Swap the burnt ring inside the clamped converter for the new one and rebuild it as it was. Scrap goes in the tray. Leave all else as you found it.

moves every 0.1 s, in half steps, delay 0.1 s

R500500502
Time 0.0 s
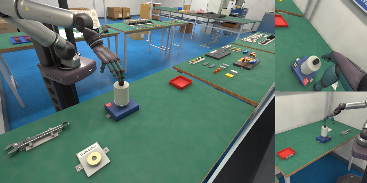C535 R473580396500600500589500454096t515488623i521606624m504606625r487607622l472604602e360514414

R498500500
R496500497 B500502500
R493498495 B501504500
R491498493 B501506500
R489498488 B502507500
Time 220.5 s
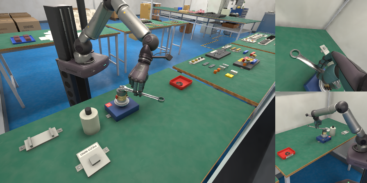C535 R507598385496600497458496409014t515531624i524560625m506560625r490543556l478542551e466511476

hold
hold
hold
R495498491500508500500
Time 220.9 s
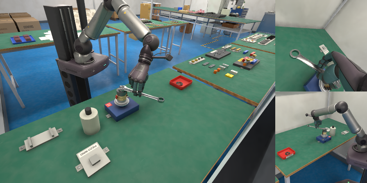C535 R506598385496600497457495410014t515531624i524560625m506560625r490543556l478542551e467512476

R492500485500516500500
R490500482500518500500
R490500482500518500500
hold
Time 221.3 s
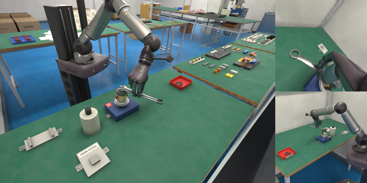C535 R506598383495600497450495413014t515531624i524560625m506560625r490543556l478542551e468513475

hold
hold
hold
R493500489502508498500
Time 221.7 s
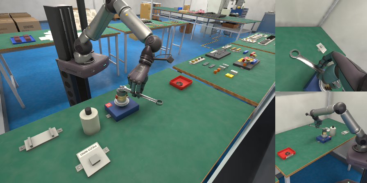C535 R505598383495600497447495415014t515531624i524560625m506560625r490543556l478542551e469514474

R490500484502514498500
R488500482500518500500
R488498484500516500500
R490498486500512500500
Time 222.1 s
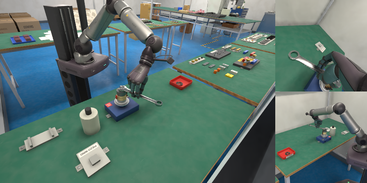C535 R505598382495600498441496419014t514530625i524558625m506559625r490543556l478542551e470515473

R490498486t508530488i498490496
hold
hold
hold
R494498497500492500500
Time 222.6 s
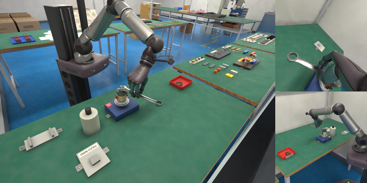C535 R505598381496600499439496421015t513528625i523557624m506559625r490543556l478542551e471516472

R499498504500482500500
R503498508500478500500
R503500510500480500500
R503500506500486500500t508531488
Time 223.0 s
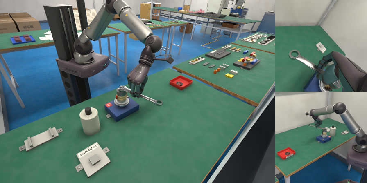C535 R505598382496600498445496417014t515530624i523559625m506559625r490543556l478542551e470515473

R501500504
Rt506529488i498486495
hold
hold
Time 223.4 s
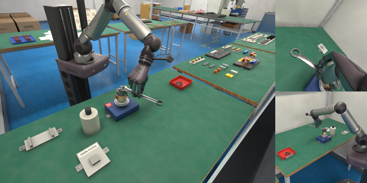C535 R506598383496600498450496413014t517532624i524561626m506561626r490543556l478542551e468513474

Rt504528489m499487494
hold
hold
R496498501
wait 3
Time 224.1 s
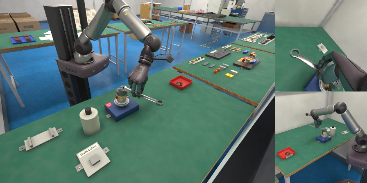C535 R506598383496600498450496413014t516532624i524561626m505561626r490543556l478542551e468513474

R500498500t504526490i498487495m500488494
R502498498t503523491i498488495m500490495
R506498497t503520493i498489496m500491496
R511498495t503519494i498490497
R519498495t503517494i498491497m500492496
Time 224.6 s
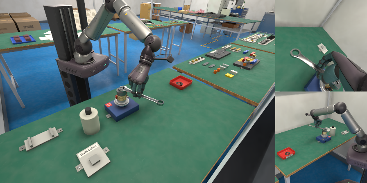C535 R506598383496600498450496413015t516531624i524561625m506561626r490543556l478542551e469514474

R525498493t502517495m500492497
R529496494t502516495m500493497
R529490494i499492497
R519476495500498500500t502516495
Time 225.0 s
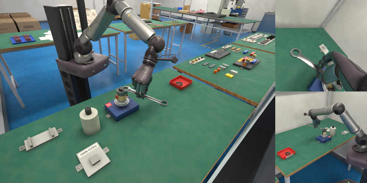C535 R511598382496600498450496413015t516531624i524561625m506561626r490543556l478542551e471516473

R505464495500494500500
R479464489500488498500t502515495
R454474483500484498500
R423488475500478500500t501515495m500494497e444456496
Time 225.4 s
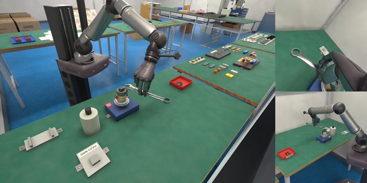C535 R511593380496600498454496411015t517531624i524561625m506561626r490543556l478542551e470515472

R399494468500472500500
R382498461500468498500
R373498458500466498500
R371500458500464498500
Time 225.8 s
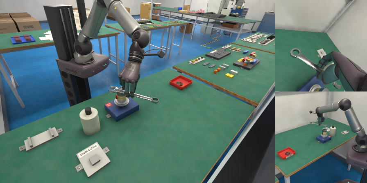C535 R495592374497600498469497405015t516531624i524561625m506561625r490543556l478542551e459507471

R371500458500464500500
R371500458500464500500
R371500458500464498500
R370498460500466498500
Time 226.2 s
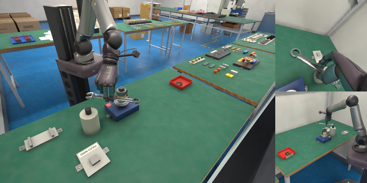C535 R473593367498600498490497401015t516531624i524561625m506561625r490543556l478542551e445500468

R370498460500466498500
R372498460500466500500
R371498458502464500500e418496462
R369498457500464500500e425500461
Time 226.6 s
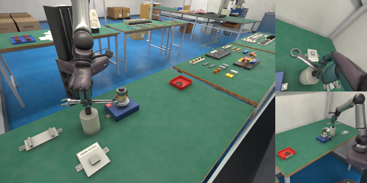C535 R451593360499600498510499401015t516531624i524561625m506561625r490543556l478542551e429497463

R367498455500464500500e425506459
R367500455500464500500
R367504457500462500500
R370516460500460500500
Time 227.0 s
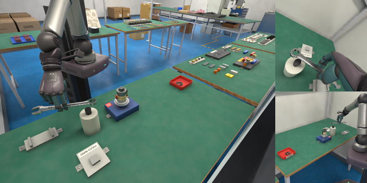C535 R432594354499600499528499404015t516531624i524561625m506561625r490543556l478542551e416497456

R376532461500458500500
R392552465500460500500
R411572471500466500500
R434590481500472500500
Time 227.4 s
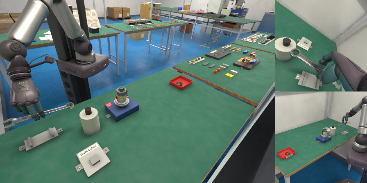C535 R409600346500600500553500415015t516531624i524561625m506561625r490543556l478542551e400503445

R453604487500478500500
R471598494500484500500
R484582498500488500500
R494556501
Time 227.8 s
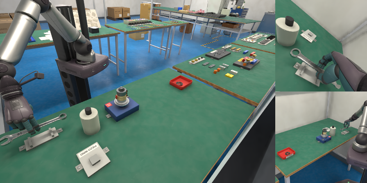C535 R401615344500600500562500422015t516531624i524561625m506561625r490543556l478542551e389513435

R500534502
R500516502
hold
R500500502
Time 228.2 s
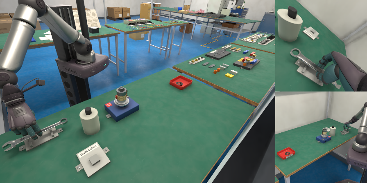C535 R401624343500600500565500424015t516531624i524561625m506561625r490543556l478542551e386517431

Rt500515496i499493498
hold
hold
hold
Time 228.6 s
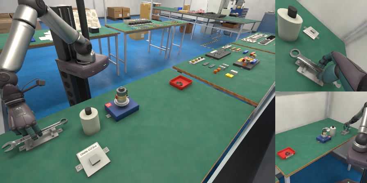C535 R401624343500600500565500424015t515531624i524561625m507561625r490543556l478542551e385517431

hold
R504496503
hold
hold
hold
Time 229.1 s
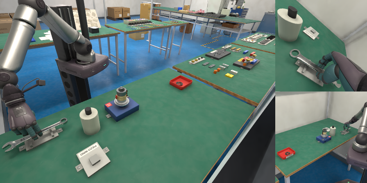C535 R401624344500600500565500424015t515531624i524561625m507561625r490543556l478542551e386517431

hold
R500508502
R500518502500504500500
R500524502
R500520502
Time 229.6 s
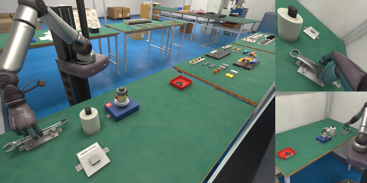C535 R401625344500600500564501423015t515531624i524561625m507561625r490543556l478542551e385518431

R502516502
R502510502
hold
R500500502t502515495m499493497
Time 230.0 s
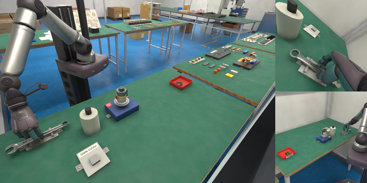C535 R401628344500600501563501423015t515531624i524561625m507561625r490543556l478542551e384519429

hold
hold
Rt501507498i499496499m500496499
R502500502t499500500i500499500m501500500
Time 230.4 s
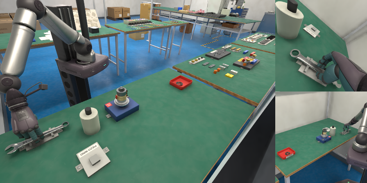C535 R401629344500600500563500423015t515531624i524561625m506561625r490543556l478542551e384519429

Rt500498500i500502500m500502500
Rt500496500i500504500m500504500
Rt500491500i500511500m500511500r500499502l500499501
R500498502t500488500i500513500m500513500r500497503l501498505
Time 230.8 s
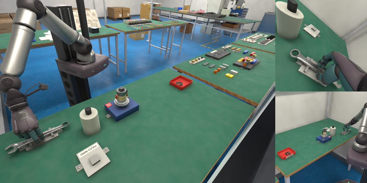C535 R401629344500600500563500423020t515528624i524563625m506563626r490543556l478542551e384519429

Rt500492500m500509500r500498506l500499503
Rr500499504l501499505
Ri499501500r500500503l501499504
Rr500500502
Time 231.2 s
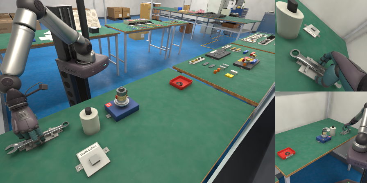C535 R401629344500600500563501423042t515518625i524575626m506575626r490540560l478540555e384519429

R500488502r500500502l500499502
R502468502r500500502
R507444505r500500502l500500501
R519422509r500500502
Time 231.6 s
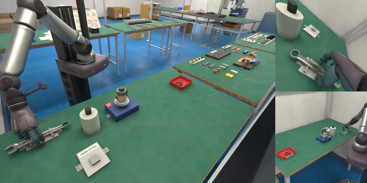C535 R401628344500600500563501423043t515518624i523576625m506575626r490540564l479539559e385518430

R540416516
R567422524
R593434531500498500500
R606442537
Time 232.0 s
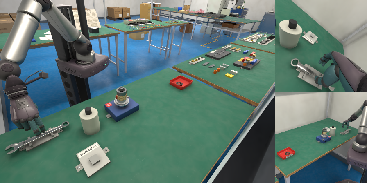C535 R405616345500600500563500422043t515518624i523576625m506575626r490540566l478539559e391511436

R612446540
R615446542500498500500
R615448542
R615448542
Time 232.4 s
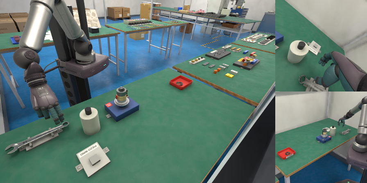C535 R426605352500600500564500423043t515518624i523576625m506575626r490540566l478539559e401504444

R606452539
R594460533
R573478526500498500500
R550502519
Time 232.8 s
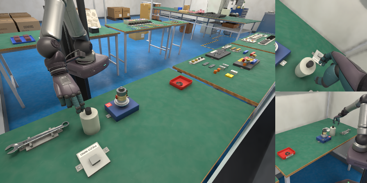C535 R444596358499600500564500423043t515518624i523576625m506575626r490540566l478539559e410499451

R531518512
R515522506
R506516503
hold
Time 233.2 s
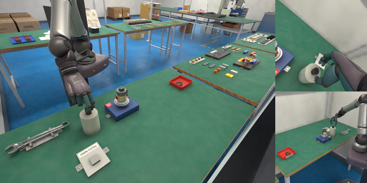C535 R451597360499600500565501424043t515518624i523576625m506575626r490540566l478539559e412499451

hold
R498500502
hold
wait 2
R498514502
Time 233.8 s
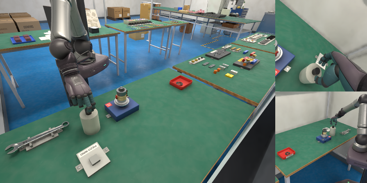C535 R452599360499600500565501424043t515518624i523576625m506575626r490540566l478539559e412499451

R497528504
R497536504
R498532502
R500524502
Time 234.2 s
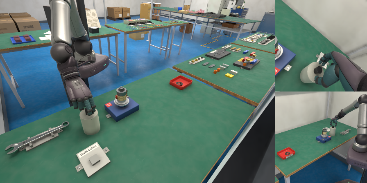C535 R451604360499600500565501424043t515518624i523576625m506575626r490540566l478539559e411500449

R500516502
R500508502
hold
hold
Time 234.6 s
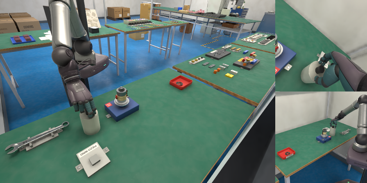C535 R451607360499600500565501424043t515518624i523576625m506575626r490540566l478539559e411501447

hold
Rt500505500i500495500m500494500
hold
Rt500505500i500495500
Rt500505500i500495500m500494500
Rt500504500i500495500m500494500
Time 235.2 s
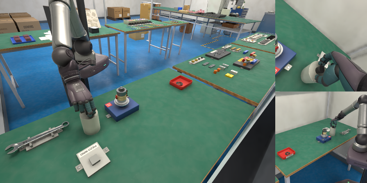C535 R451607361499600500565501424033t515522625i523571626m506570626r490540566l478539559e411501447

Rt500504500i500494500m500494500
Rt500505500i500494500m500494500
Rt500505500i500494500m500494500
Rt499500500i500494500m500499500
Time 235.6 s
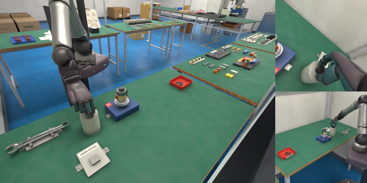C535 R451607360499600500565501424023t515527625i523565626m506564626r490540566l478539559e411501447

Rt500506498i500497499m500496498
Rt501515495i499494497m500493496r500501498l501500498
Rt502523492i498490496m499489495r500500497
R498492502t502524492i498489496m499489495l501500497
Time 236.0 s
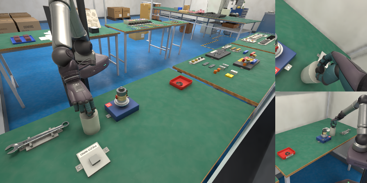C535 R451607361499600500565501424019t515528624i524562625m507562625r490540565l479539558e411501447

R500478500r500500497
R502454502r500500497l501500497
R505428507r500500497
R514406516r500500497l500500498
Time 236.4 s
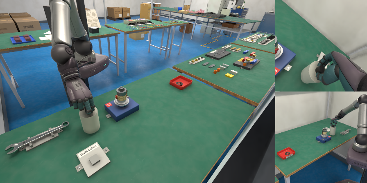C535 R451603361499600500565501424018t515529624i523562625m506562625r490540561l479539555e411501448

R526392530r500501497l500500498
R540392546
R554400562r500501498l500501498
R563410571
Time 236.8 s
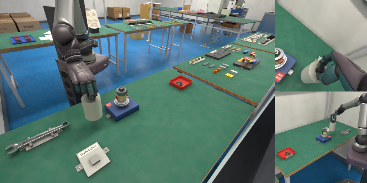C535 R456585366499600500565500424018t515529624i523562625m506562625r491541558l479539553e414496459

R568418576
R570422576r499501499l500501499
R570422576
R568424574
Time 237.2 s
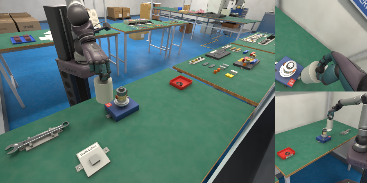C535 R468572378499600500565501424018t515529624i523562625m506562625r490541557l478541551e415493473

R565428572r500502499l500501500
R558444565
R549464553
R537492539
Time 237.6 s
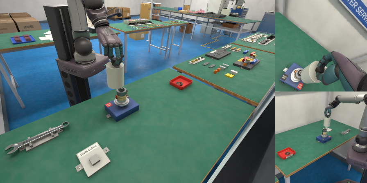C535 R479561390499600500565501424018t515529624i523562625m506562625r490543556l478542551e414492482

R523520525
R512532516
R505530507
R499518504500500498500
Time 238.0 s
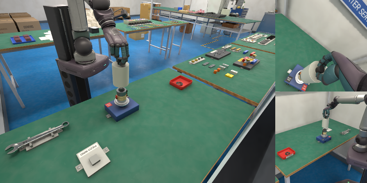C535 R484563394499600500565501424018t515529624i523562625m506562625r490543556l478542551e413492483

R498508502
R498502502
hold
hold
